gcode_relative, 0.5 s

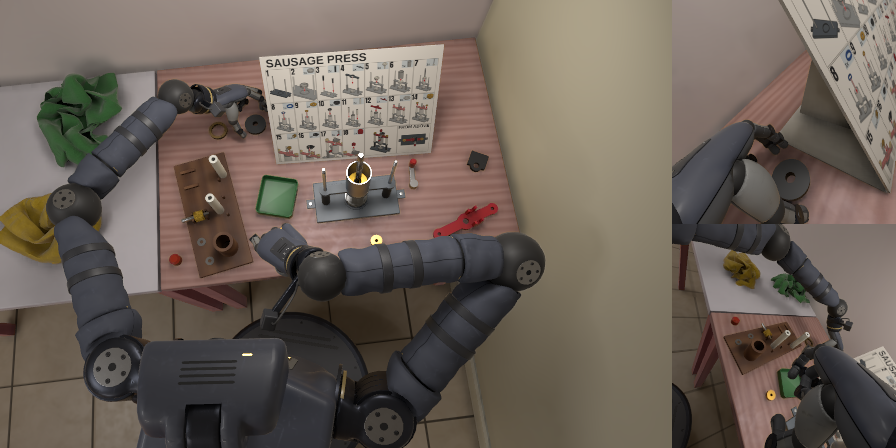R 301 -1 981, 0 0 -100, 54 84 0, 30, tips 16 16 107, 16 78 108, 6 44 74, -10 40 66, -22 39 59. L 683 163 793, -17 -37 -91, -91 42 0, 74, tips 15 -2 125, 24 -92 126, 6 -91 125, -10 -40 66, -21 -39 60. Base. Camera 150 -136 1869, 26 4 -96, 15 -99 0

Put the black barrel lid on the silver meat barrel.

T2 G91 G1 X0.4 Y-0.2 Z-14.0 A0.0 B0.0 C0.0 S59.3
T2 M100 (thumb) 0.1 -4.4 0.0
T2 M100 (index) -0.1 3.6 0.0
T2 M100 (middle) 0.0 6.0 0.8
